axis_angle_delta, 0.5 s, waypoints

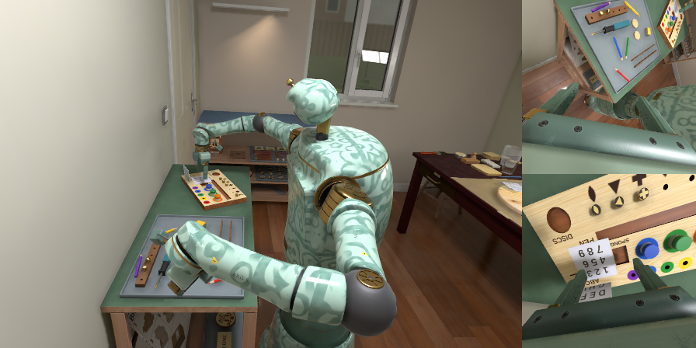R 477 -566 77, 1 -1 -100, -36 93 -1, 83. L 424 296 221, 2 -60 -80, -68 -59 43, 105. Base. Camera 367 873 735, -11 -90 -41, -99 10 6

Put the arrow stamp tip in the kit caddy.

right position: -4.8 18.9 0.4; rotation: 0.06 0.00 -1.00 9.4
left position: 0.0 0.0 0.0
base: 0.0 0.0 0.0
